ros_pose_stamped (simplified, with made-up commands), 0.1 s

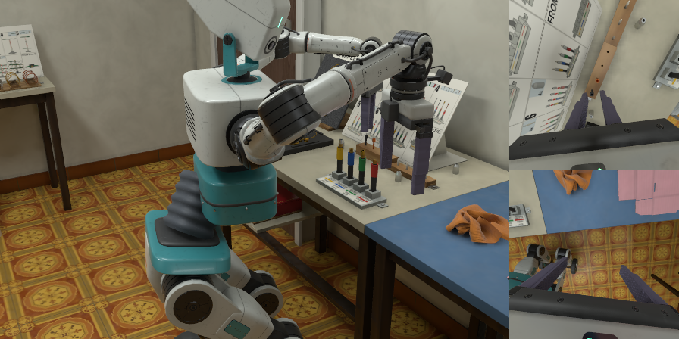R 306 -405 243, 0 0 -100, 0 -100 0, 128. L 549 283 102, -1 0 -100, -71 -70 0, 30. Base. Camera -241 -1393 718, 22 90 -39, 97 -24 -2
right_pose: {position: {x: 0.3059, y: -0.4046, z: 0.2427}, orientation: {x: -1.000, y: 0.000, z: 0.000, w: 0.000}}
right_gripper: {position: 0.1280}
left_pose: {position: {x: 0.5488, y: 0.2829, z: 0.1020}, orientation: {x: 0.923, y: -0.386, z: -0.003, w: 0.001}}
left_gripper: {position: 0.0297}
base: {forward: 0.0000, left: 0.0000, turn_left: 0.000}

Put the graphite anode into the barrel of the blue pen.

right_pose: {position: {x: 0.3058, y: -0.4045, z: 0.2424}, orientation: {x: -1.000, y: 0.000, z: 0.000, w: 0.000}}
left_pose: {position: {x: 0.5524, y: 0.2889, z: 0.0930}, orientation: {x: 0.922, y: -0.387, z: -0.001, w: -0.001}}
